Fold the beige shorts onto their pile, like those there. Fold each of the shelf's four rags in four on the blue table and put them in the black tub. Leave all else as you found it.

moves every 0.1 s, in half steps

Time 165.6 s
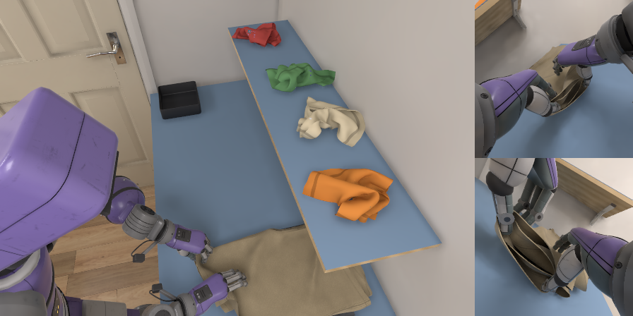C550 R489725321544586527574448544077t513502625i521594625m504594625r487594621e429695224 L469717339514599499401514505000t518457624i523443625m504445625r488449622e383677393

R479504490t500494499 L500504500
R479504490t501493499 L500504500
R479504490t501493499 L498504500
R479504490 L498506500
R481504490t501493499
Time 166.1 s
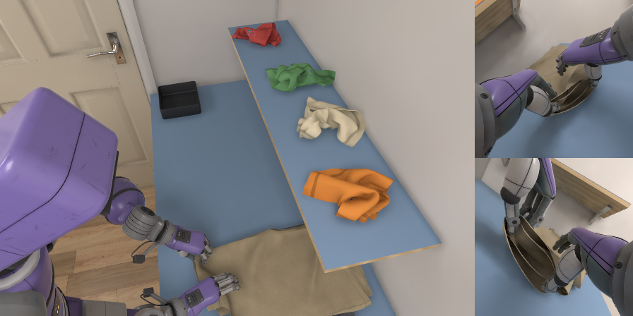C550 R484725318544586527574448544078t514501625i521594625m504594625r487594621e425695221 L468718339514599499401514505000t518457624i523443625m504445625r488449622e382677393

R485504493t501493499 L500502500
R489504496t501492498 L498502500
R493506497
Rt501492498 L500500500
Rt501492499
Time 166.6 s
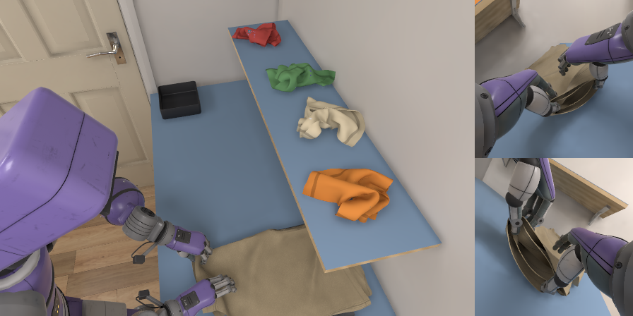C550 R482725317544586527574448544078t515500624i521594625m504594625r487594621e423694220 L468719339514599499401514505000t518457624i523443625m504445625r488449622e382677393

hold
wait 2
R496504497t500501500i500495500m500495500r500495500
R494504497500500502500t500503500i500494500r500494500
Rt500504500i500494500m500495500r500494500
R496502497t500504500i500494500m500495500r500494500
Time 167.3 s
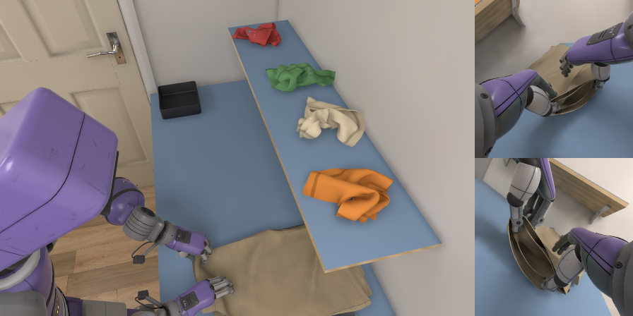C550 R481725317543586526574449544068t515505625i521587625m504589625r487588621e423694220 L468719339514599499401514505000t518457624i523443625m504445625r488449622e382677393

R496502497498500500500t500504500i500494500m500495500r500495500
R496500497t500504500i500494500m500495500r500495500
R498500498500500502500t499504500i500495500m500495500r500495500
R498500498t499504500i500495500m500495500r500495500
R498500498t500504500i500495500m500495500r500495500
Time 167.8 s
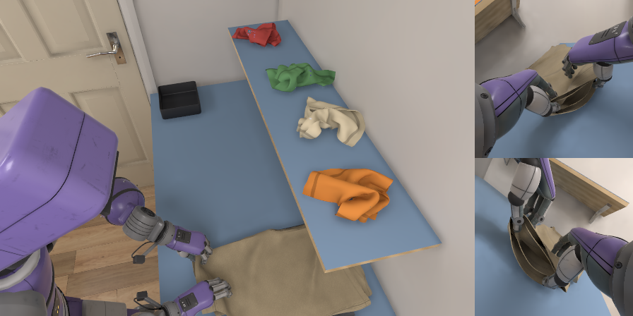C550 R480725316543587526575450544054t515511625i521579625m504581625r487580621e422694219 L468719339514599499401514505000t518457624i523443625m504445625r488449622e382677393

R496502497t500504500i500495500m500495500r500495500
R496504497500500502500t500504500i500495500m500495500r500495500
R496504499t500504500i500495500m500495500r500495500
R496502497t500504500i500496500m500495500r500495500
R496502497498500502500t500505500i500496500m500495500r500495500
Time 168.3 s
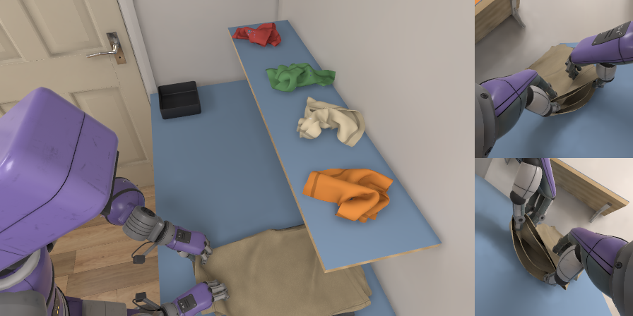C550 R479726315542587525575451545040t515517625i521571625m504573625r488572621e422694219 L468719339514599499401514505000t518457624i523443625m504445625r488449622e382677393

R498504498t500505500i500496500m500495500r500495500
R498504500t500505500i500496500m500495500r500495500e507498497
R496504497t500505500i500496500m500495500r500496500
R497502495500500502500t500505500i500496500m500495500r500495500
R496504497t500506500i500496500m500495500r500496500
